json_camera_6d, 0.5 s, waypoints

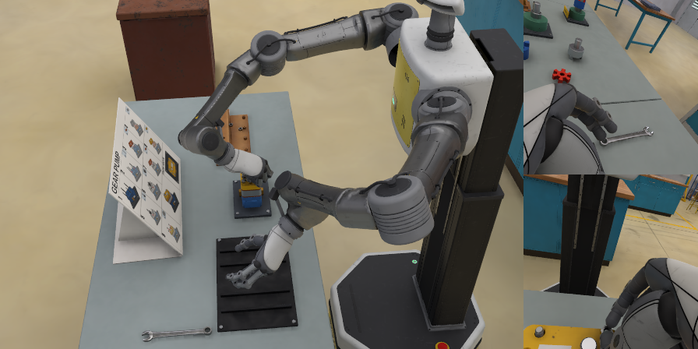R -13 12 1740, 15 48 86, 96 16 -25, 0, tips 18 39 122, 19 62 124, 7 47 71, -11 44 63. L -61 211 1457, -76 31 58, 12 -80 59, 68, tips 12 -9 134, 26 -93 135, 7 -93 135, -11 -44 71. Base. Camera 1279, -3 -75 -66
{"right": {"position": [-0.013, 0.012, 1.740], "rotation": [0.255, -0.863, 0.435, 0.955, 0.156, -0.252], "gripper": 0.000, "thumb": [0.018, 0.039, 0.122], "index": [0.019, 0.062, 0.124], "middle": [0.007, 0.047, 0.071], "ring": [-0.011, 0.044, 0.063]}, "left": {"position": [-0.061, 0.211, 1.457], "rotation": [-0.641, -0.514, -0.570, 0.120, -0.801, 0.587], "gripper": 0.068, "thumb": [0.012, -0.009, 0.134], "index": [0.026, -0.093, 0.135], "middle": [0.007, -0.093, 0.135], "ring": [-0.011, -0.044, 0.071]}, "base": [0.000, 0.000, 0.000]}

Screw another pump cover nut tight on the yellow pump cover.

{"right": {"position": [-0.013, 0.012, 1.739], "rotation": [0.271, -0.858, 0.437, 0.950, 0.165, -0.266], "gripper": 0.006, "thumb": [0.017, 0.034, 0.122], "index": [0.018, 0.067, 0.124], "middle": [0.007, 0.048, 0.076], "ring": [-0.011, 0.043, 0.069]}, "left": {"position": [-0.061, 0.212, 1.456], "rotation": [-0.641, -0.514, -0.571, 0.120, -0.801, 0.586], "gripper": 0.068, "thumb": [0.011, -0.008, 0.134], "index": [0.026, -0.093, 0.135], "middle": [0.007, -0.093, 0.135], "ring": [-0.011, -0.043, 0.071]}, "base": [0.000, 0.000, -0.001]}
